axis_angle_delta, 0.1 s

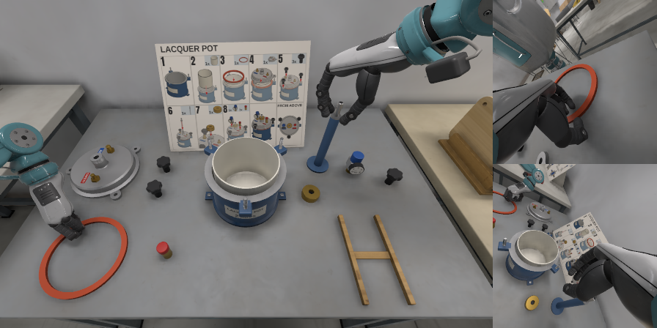R 499 -159 1033, 0 0 -100, 71 70 0, 18, tips 15 30 124, 21 63 125, 4 63 125. L 413 410 763, 0 0 -100, 77 64 0, 12, tips 17 -28 106, 17 -66 108, 6 -44 74. Base. Head 0 50. Camera 178 0 1278, 64 0 -77, 0 -100 0

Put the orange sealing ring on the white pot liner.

right position: 0.0 0.0 0.0; gripper: 1.8; thumb: 0.0 -0.1 0.0; index: -0.1 0.0 0.0
left position: 0.0 -0.1 -0.7; rotation: 0.31 -0.82 -0.48 0.1; gripper: 1.2; thumb: 0.0 0.0 0.0; index: 0.0 0.0 0.0; middle: 0.0 0.0 0.0
base: 0.0 0.0 0.0
